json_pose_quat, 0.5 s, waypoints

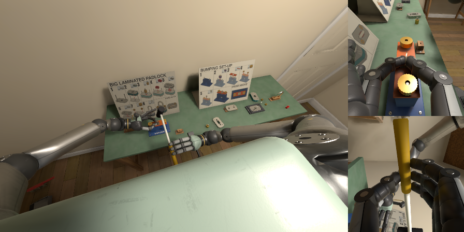R 270 -58 1039, -5 99 16, -16 -17 97, 12, tips 0 -16 145, 23 14 146, 0 13 147, -23 13 147. L 484 -3 953, -6 -95 -30, -100 8 -3, 0, tips 0 7 143, 23 -83 143, 0 -6 145, -23 -78 145. Base. Head -16 58. Camera 119 -19 1601, 50 -15 -85, -28 -96 0
{"right": {"position": [0.270, -0.058, 1.039], "rotation": [0.043, -0.071, 0.643, 0.762], "gripper": 0.012, "thumb": [0.000, -0.016, 0.145], "index": [0.023, 0.014, 0.146], "middle": [0.000, 0.013, 0.147], "ring": [-0.023, 0.013, 0.147]}, "left": {"position": [0.484, -0.003, 0.953], "rotation": [0.426, 0.539, -0.597, 0.414], "gripper": 0.000, "thumb": [0.000, 0.007, 0.143], "index": [0.023, -0.083, 0.143], "middle": [0.000, -0.006, 0.145], "ring": [-0.023, -0.078, 0.145]}, "base": [0.000, 0.000, 0.000], "head": [-0.285, 1.021]}

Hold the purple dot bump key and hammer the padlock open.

{"right": {"position": [0.274, -0.041, 1.024], "rotation": [0.027, -0.058, 0.646, 0.760], "gripper": 0.000, "thumb": [0.000, 0.006, 0.134], "index": [0.023, 0.001, 0.140], "middle": [0.000, 0.000, 0.142], "ring": [-0.023, 0.003, 0.143]}, "left": {"position": [0.484, -0.003, 0.948], "rotation": [0.425, 0.542, -0.597, 0.412], "thumb": [0.000, -0.012, 0.133], "index": [0.023, -0.082, 0.143], "middle": [0.000, 0.024, 0.126]}, "head": [-0.284, 1.019]}
